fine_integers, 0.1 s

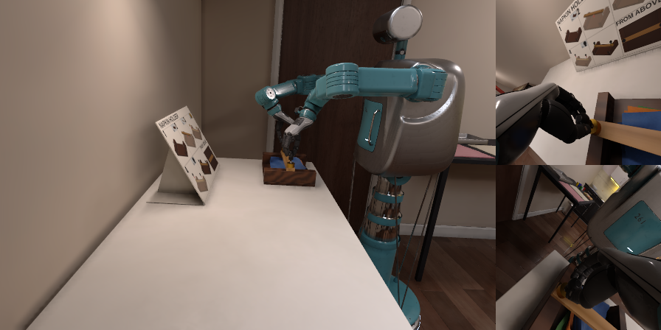R 450 -117 124, 0 -1 -100, -100 0 0, 19, tips 16 30 124, 24 63 125, 7 64 125. L 449 118 129, 0 0 -100, -70 -71 0, 19, tips 16 -29 124, 23 -64 125, 7 -63 125. Base. Camera 602 1276 436, 1 -95 -30, -100 -2 4
44951,-11739,12400,22229,-22153,77,1878,1586,2962,12384,2409,6281,12487,745,6399,12524,44866,11801,12920,-29062,11922,45,1893,1583,-2944,12408,2317,-6368,12532,661,-6306,12508,0,0,0

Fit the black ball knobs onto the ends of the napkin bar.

45034,-11749,12281,22234,-22149,93,378,1848,6027,11096,2133,4787,11918,587,4684,11729,44841,11961,12939,-29074,11927,23,375,1813,-6051,11110,2084,-4726,11941,569,-4737,11817,4,2,-1
